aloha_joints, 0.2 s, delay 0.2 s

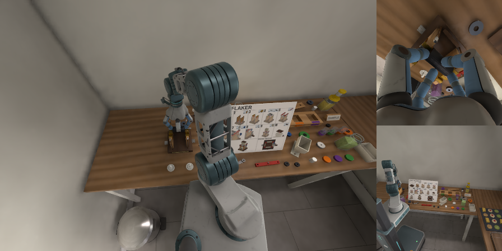R joints -42 7 14 116 -5 56 114, 423 304 143, -13 -4 -99, 26 -97 0, 63, tips 0 -41 157, 19 0 151, 0 41 158, -18 0 151. Torso joints 586. Base. Head 10 55. Camera 12 176 767, 56 10 -82, 17 -98 0
[-0.739, 0.123, 0.251, 2.032, -0.080, 0.986, 1.987, 0.39, 0.000, -0.041, 0.157, 0.019, 0.000, 0.151, 0.000, 0.041, 0.158, -0.018, 0.000, 0.151, 0.586, 0.000, 0.000, 0.000, 0.175, 0.961]

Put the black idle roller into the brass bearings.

[-0.737, 0.123, 0.251, 2.036, -0.080, 0.981, 1.984, 0.41, 0.000, -0.044, 0.157, 0.022, 0.000, 0.151, 0.000, 0.043, 0.158, -0.021, 0.000, 0.151, 0.586, 0.000, 0.000, 0.000, 0.176, 0.961]
